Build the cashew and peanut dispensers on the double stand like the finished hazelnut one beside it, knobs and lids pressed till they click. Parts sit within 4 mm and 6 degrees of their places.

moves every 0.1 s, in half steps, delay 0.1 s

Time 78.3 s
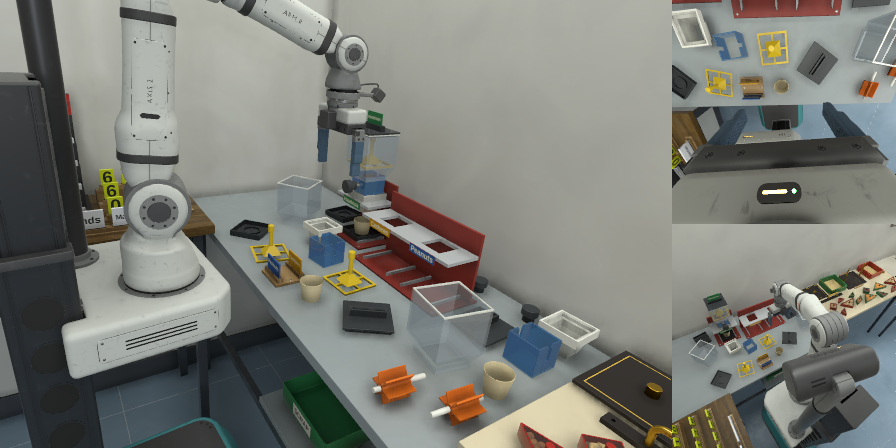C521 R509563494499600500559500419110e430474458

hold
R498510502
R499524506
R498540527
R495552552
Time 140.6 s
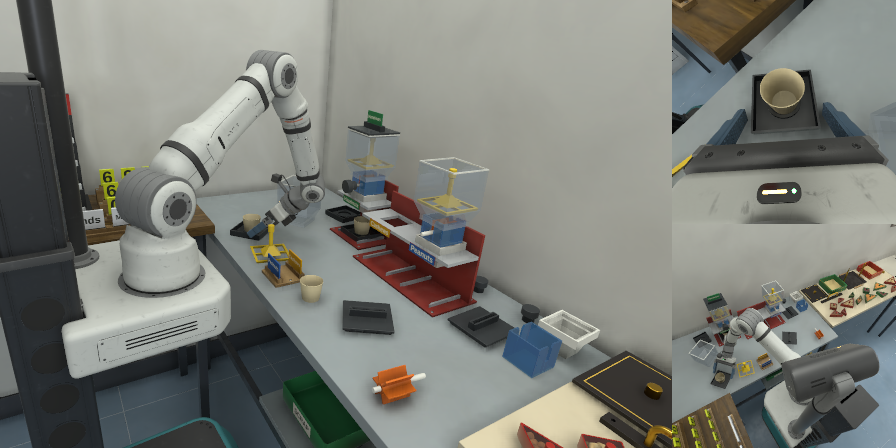C521 R452639580430568520527500596110e469519528

hold
R500500500500500500460
R500500500500500500460
R500500500500500500460
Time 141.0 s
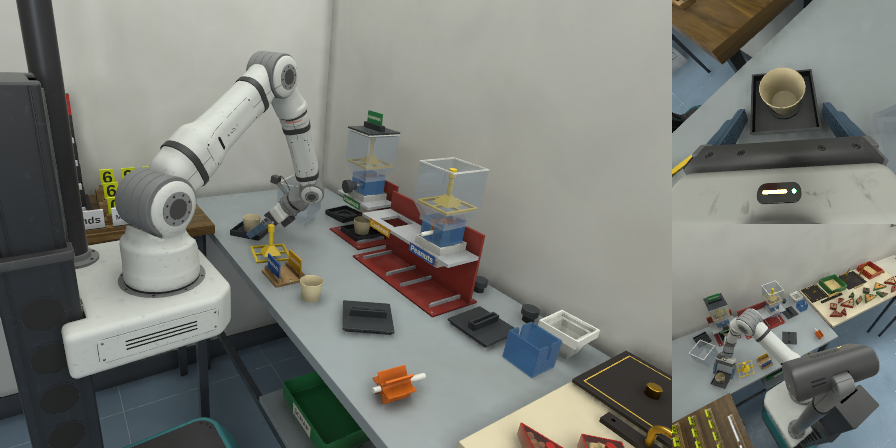C521 R451639580430568520527500596110e469519528

R500498500500500500460
R500498500500500500460
R500500500500500500490
R500500500500500500490
R500498498500500500490
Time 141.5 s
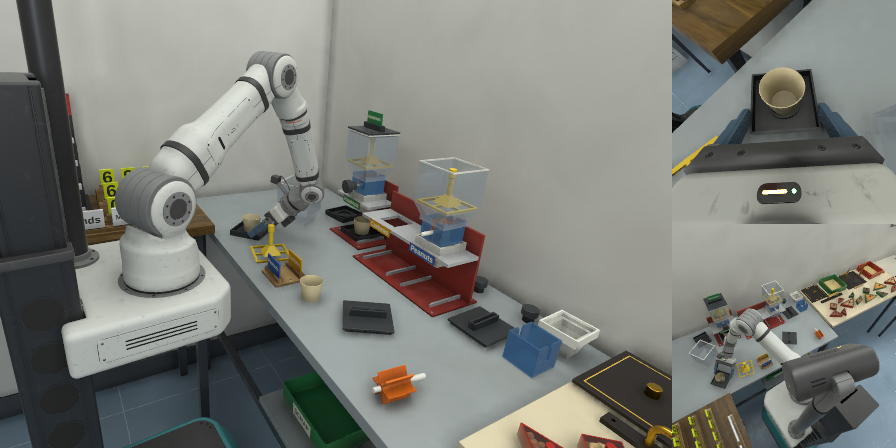C521 R451639580430568520527500596097e469519528

hold
R500500500
hold
hold
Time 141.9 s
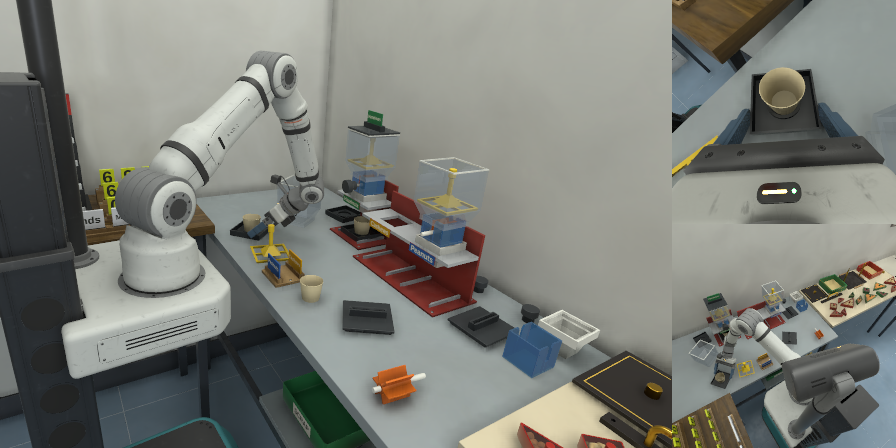C521 R452639580430568520527500596097e469519528

hold
R500486500
R500470498
R502450498
R505436495
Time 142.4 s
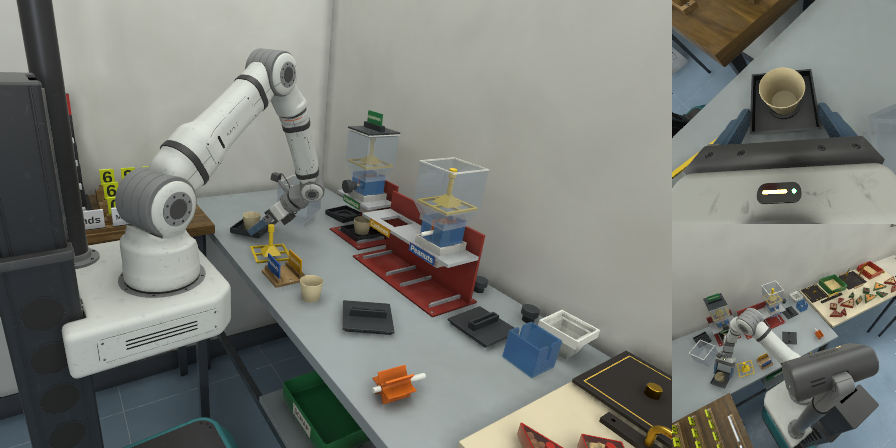C521 R452636580430568520527500596097e468517527

R516424487
R529416477
R547422464
R561436453500504500500
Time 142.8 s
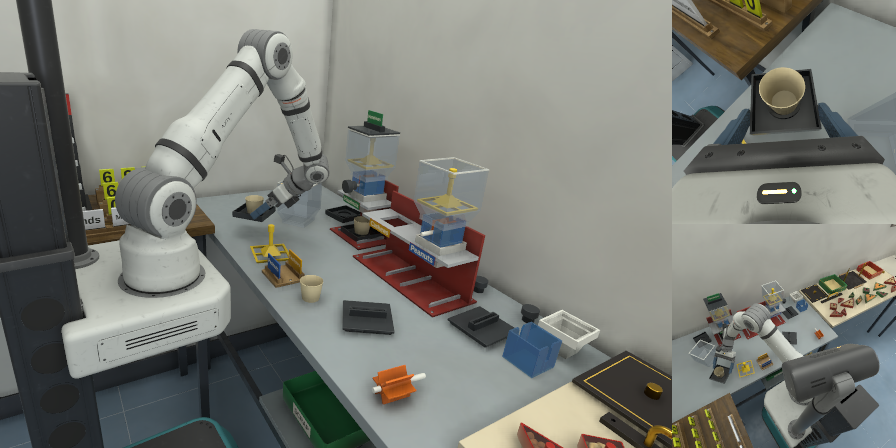C521 R455621577430568520528500596097e466507518

R574456443500518500500
R579472438500532500500
R574486443500542502500
R567496450500546500500
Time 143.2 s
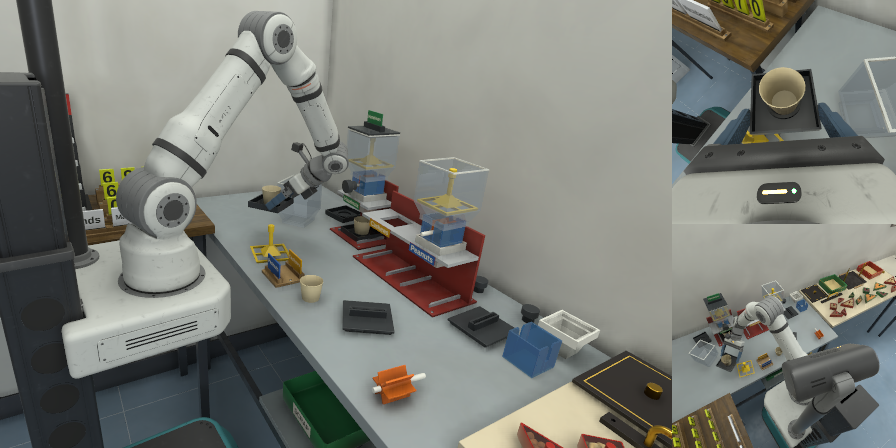C521 R470610566433568529540500592097e470498505

R561504453498550500500
R559506454498550500500
R559508452500550500500
R558512450500550500500
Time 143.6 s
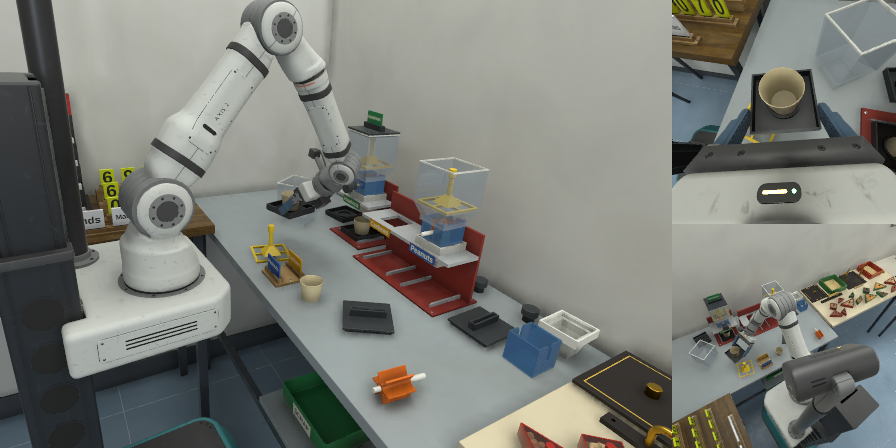C521 R484611555448568551570501571097e473494493

R558512450500550498500
R556512448500550498500
R554514446500550500500
R553516444500550500500
